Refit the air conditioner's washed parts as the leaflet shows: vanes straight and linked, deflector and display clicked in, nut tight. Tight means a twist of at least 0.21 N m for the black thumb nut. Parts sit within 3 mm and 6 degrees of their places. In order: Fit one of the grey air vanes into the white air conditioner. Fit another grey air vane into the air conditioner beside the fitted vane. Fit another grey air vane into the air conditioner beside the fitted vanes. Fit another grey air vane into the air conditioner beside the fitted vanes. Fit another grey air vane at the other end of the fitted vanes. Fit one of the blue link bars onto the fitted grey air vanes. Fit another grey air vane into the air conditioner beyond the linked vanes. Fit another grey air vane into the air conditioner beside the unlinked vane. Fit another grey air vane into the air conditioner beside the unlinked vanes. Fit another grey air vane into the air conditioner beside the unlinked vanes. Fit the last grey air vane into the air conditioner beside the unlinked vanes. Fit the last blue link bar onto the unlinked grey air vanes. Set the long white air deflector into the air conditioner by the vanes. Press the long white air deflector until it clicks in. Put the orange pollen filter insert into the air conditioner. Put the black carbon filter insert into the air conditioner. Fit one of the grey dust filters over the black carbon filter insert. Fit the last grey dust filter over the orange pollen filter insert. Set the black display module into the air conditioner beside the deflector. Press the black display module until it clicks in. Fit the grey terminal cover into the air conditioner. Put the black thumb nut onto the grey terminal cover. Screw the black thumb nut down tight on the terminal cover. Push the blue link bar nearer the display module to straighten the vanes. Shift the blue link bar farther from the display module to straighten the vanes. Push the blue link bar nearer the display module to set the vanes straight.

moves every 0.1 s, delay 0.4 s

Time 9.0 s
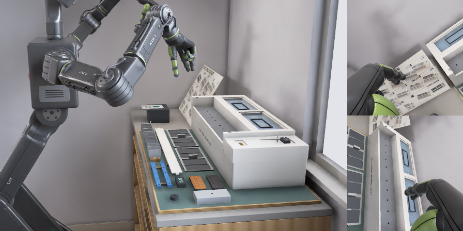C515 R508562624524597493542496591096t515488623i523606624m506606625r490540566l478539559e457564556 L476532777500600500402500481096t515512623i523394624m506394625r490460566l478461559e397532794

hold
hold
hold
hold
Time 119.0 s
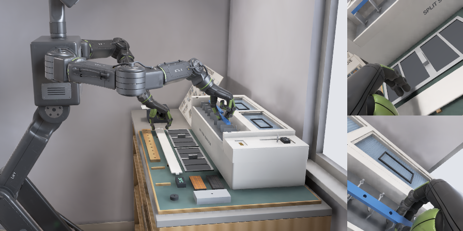C515 R549608645510599503598490516009t515536624i523560625m506559625r490542556l478542551e468563582 L485649738503600501401503484048t515485624i523422625m506422625r490460566l479460559e430563796

hold
hold
hold
hold
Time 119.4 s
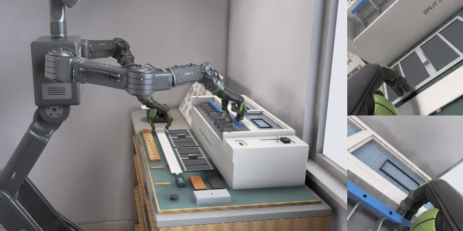C515 R558613651510599503598489516009t515536624i523560625m506559625r490542556l478542551e473566591 L485649738503600501401503485048t515485624i523422625m506422625r490460566l479460559e430563796

L500500501
R499499500
hold
hold
R499497500501500502500
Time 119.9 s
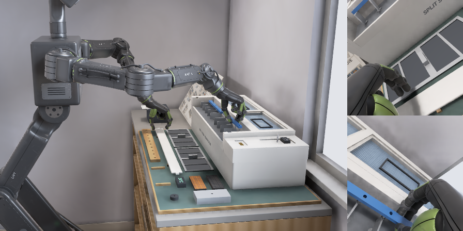C515 R558613650511599503598489515009t515536624i523559625m506559625r490543556l478542551e473566591 L485649738503600501401503484048t515485624i523422625m506422625r490460566l479460559e430563796

R500496500502499503500
R500497501502499503500
R499500501
R499500500501500501500
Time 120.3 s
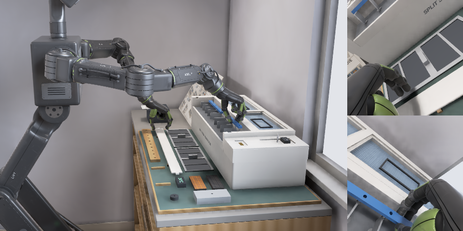C515 R558613650511599503598489515009t515536624i523559625m506559625r490543556l478542551e473566591 L485649739503600501401503485048t515485624i523422625m506422625r490460566l479460559e430563796

L499499500
hold
hold
hold
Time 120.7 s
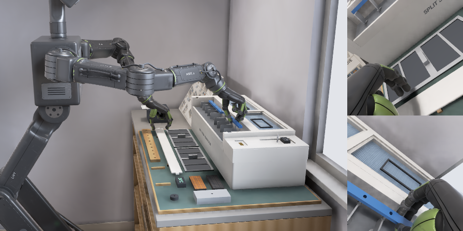C515 R558613651507600505598492516009t515536624i523559625m506559625r490543556l478542551e473566592 L485649739503600501401503485048t515485624i523422625m506422625r490460566l479460559e430563796

hold
R498499500
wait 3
R498499500498500500500
R498498501
R499497501498499500500
R499498500497499499500
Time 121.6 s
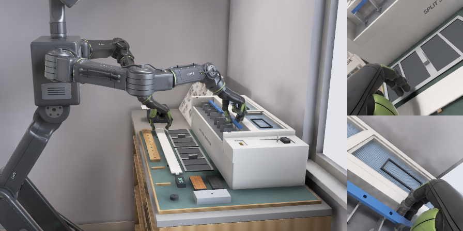C515 R558613651506600506598493516009t515536624i523559625m506559625r490543556l478542551e473566592 L485649739503600501401503485048t515485624i523422625m506422625r490460566l479460559e430563796

hold
hold
R499500500t500518493i499490497m500492497
hold
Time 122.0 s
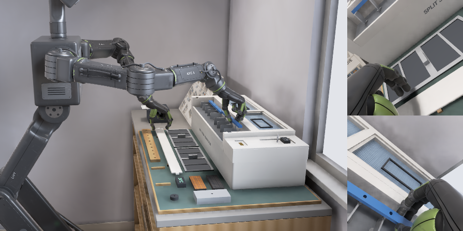C515 R558613651506600503598493517009t515536624i523559625m506559625r490543556l478542551e474566592 L485649739503600501401503484048t515485624i523422625m506422625r490460566l479460559e430563796

R499500501
hold
R498500500
R498501499
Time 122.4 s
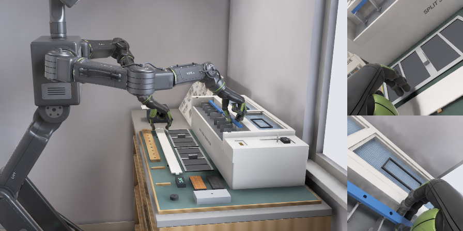C515 R558613651507600501598493517009t514536624i523559625m506560625r490543556l478542551e474566593 L485649739503600501401503485048t515485624i523422625m506422625r490460566l479460559e430563796

hold
hold
R499499500
R499500500
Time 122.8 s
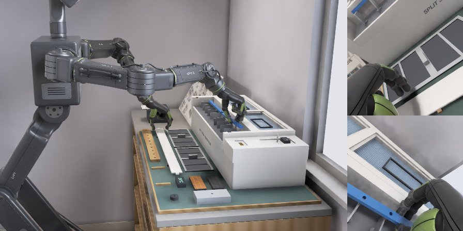C515 R558614651507600502598493517009t514536624i523559625m506560625r490543556l478542551e474566593 L485649739503600501401503485048t515485624i523422625m506422625r490460566l479460559e430563796

R499500499
R499500498
hold
R499501499t502518493m500491496e501498502
